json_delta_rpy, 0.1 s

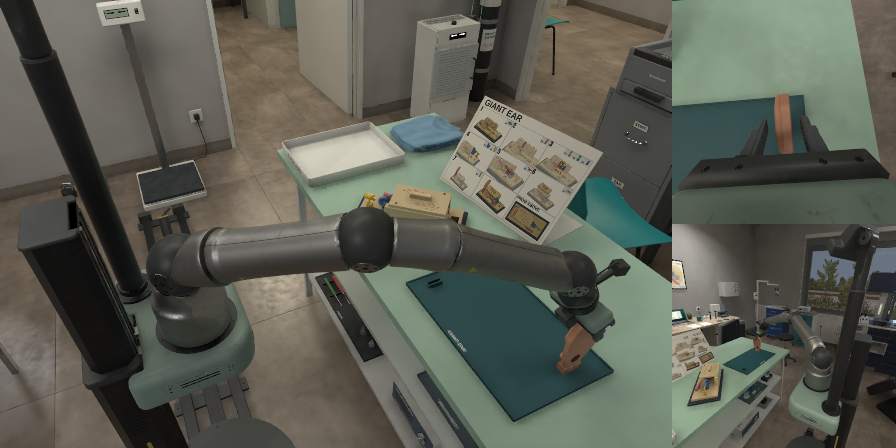R 746 -356 144, 50 0 -87, -1 -100 0, 45. Base. Camera 48 -720 920, 31 71 -63, 91 -42 -2

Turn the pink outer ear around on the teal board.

{"arm": {"grip": 0.00}}
